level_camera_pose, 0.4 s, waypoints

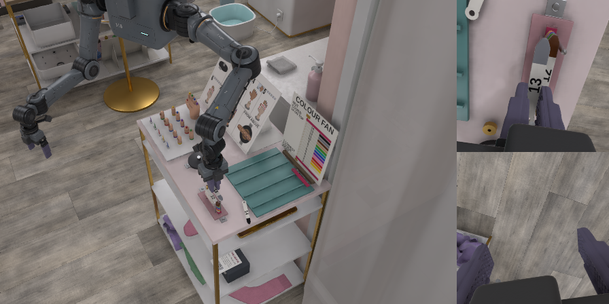R -838 1400 1386, 0 100 0, -86 0 51, 94. L -54 1229 1033, 0 100 0, -87 0 -49, 13. Base. Camera 2097, 0 71 70, 100 0 0
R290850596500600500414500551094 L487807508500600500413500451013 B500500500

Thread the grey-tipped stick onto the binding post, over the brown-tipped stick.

L485808507500600500413500451000
